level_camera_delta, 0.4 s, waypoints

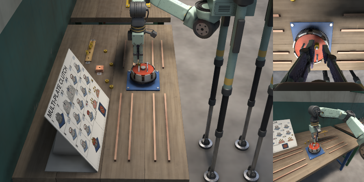R -1 932 1497, 0 100 0, 3 0 100, 19. Base. Camera 1052, -1 60 80, 100 1 0

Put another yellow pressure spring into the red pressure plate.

R442491562500526500500 B500500500
